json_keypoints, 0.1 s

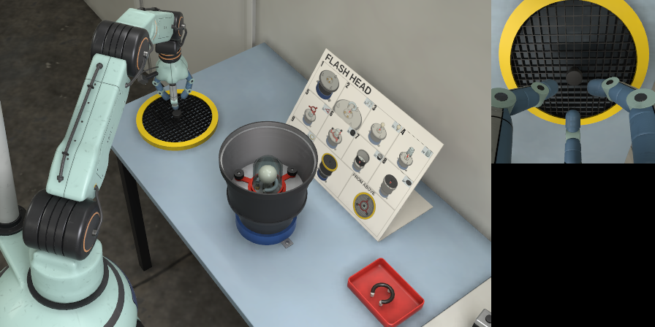R 449 423 90, 0 -1 -100, 49 87 -1, 38, tips 0 -27 146, 23 13 146, -23 13 147. Base. Camera -181 -851 1408, 37 55 -75, 83 -56 0
{"arm": {"points": [449.3, 424.1, 209.6, 435.4, 397.7, 89.9, 463.4, 448.1, 89.4], "thumb": [0.0, -27.1, 146.2], "index": [23.2, 13.1, 146.4], "middle": [-23.3, 13.1, 146.6]}, "base": [0.0, 0.0, 0.000]}

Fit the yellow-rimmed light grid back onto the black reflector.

{"arm": {"points": [449.3, 424.0, 205.8, 435.3, 397.4, 86.0, 463.6, 448.3, 85.6], "thumb": [0.0, -27.3, 146.2], "index": [23.5, 13.2, 146.5], "middle": [-23.6, 13.2, 146.7]}, "base": [0.1, 0.0, 0.000]}
